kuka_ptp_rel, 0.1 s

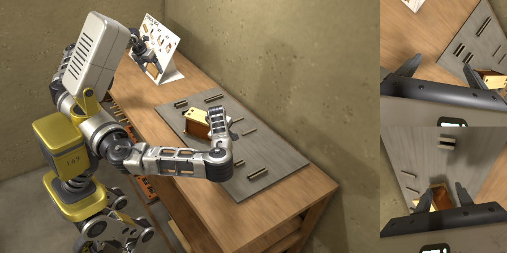R joints 111 58 -114 110 -98 62 133, 501 -247 122, 40 8 -91, -89 -18 -41, 53. L joints 90 59 -71 99 -94 86 58, 517 276 207, 38 -15 -91, 27 -93 27, 99. Torso joints 365. Base. Camera -267 -839 1014, 52 55 -65, 75 -66 5

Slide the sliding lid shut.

R: PTP_REL {A1 2.07, A2 2.30, A3 1.22, A4 1.13, A5 2.03, A6 2.81, A7 -1.75}
R: GRIP(66.0)
